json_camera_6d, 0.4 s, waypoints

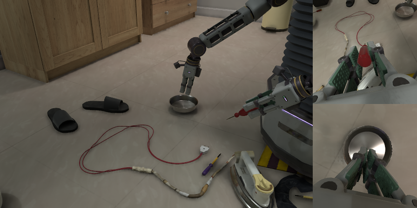R 146 -70 1438, -17 83 53, 33 -46 82, 5. L 310 13 920, -64 38 66, 51 -43 74, 23. Camera 756, -2 -87 -49
{"right": {"position": [0.146, -0.070, 1.438], "rotation": [-0.928, -0.315, 0.202, 0.335, -0.461, 0.822], "gripper": 0.005}, "left": {"position": [0.310, 0.013, 0.920], "rotation": [-0.571, -0.817, -0.078, 0.514, -0.429, 0.743], "gripper": 0.023}}

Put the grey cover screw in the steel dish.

{"right": {"position": [0.152, -0.054, 1.443], "rotation": [-0.928, -0.314, 0.200, 0.334, -0.461, 0.822], "gripper": 0.000}, "left": {"position": [0.310, 0.013, 0.920], "rotation": [-0.570, -0.818, -0.078, 0.514, -0.430, 0.743], "gripper": 0.000}}
